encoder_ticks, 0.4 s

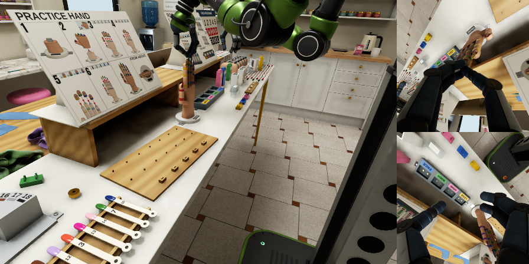R joints 17 5 119 -16 -87 -160, 494 -377 271, -1 0 -100, -75 66 1, 60, tips 0 -39 138, 12 38 138, -12 38 138. L joints -35 31 83 -23 -99 -102, 580 -121 282, -4 -32 -95, 69 68 -26, 0, tips 0 4 145, 12 -5 146, -12 -4 146. Torso joints 814. Base. Camera 171 727 433, 34 -82 -46, -92 -40 4
2239,2107,3400,1871,1055,225,60,0,-39,138,12,38,138,-12,38,138,1653,2406,2990,1782,927,887,0,0,4,145,12,-5,146,-12,-4,146,814,0,0,2048

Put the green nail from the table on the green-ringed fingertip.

2239,2107,3400,1871,1054,225,60,0,-39,137,12,38,138,-12,38,138,1655,2401,2996,1786,928,889,0,0,-2,142,12,3,143,-12,1,144,814,0,0,2048
